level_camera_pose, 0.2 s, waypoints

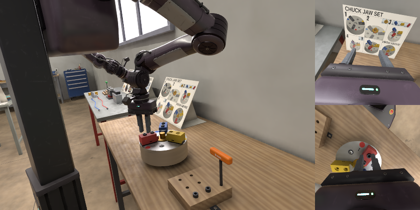R -83 299 755, 0 100 0, -90 0 44, 23. L -124 172 1238, 70 57 43, 53 0 -85, 70. Base. Camera 1232, -3 26 97, 99 10 0
R479575439500600500410500544023 L469543559570557543553500415070 B500500500

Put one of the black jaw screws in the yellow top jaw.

R484573432500600500402500520028
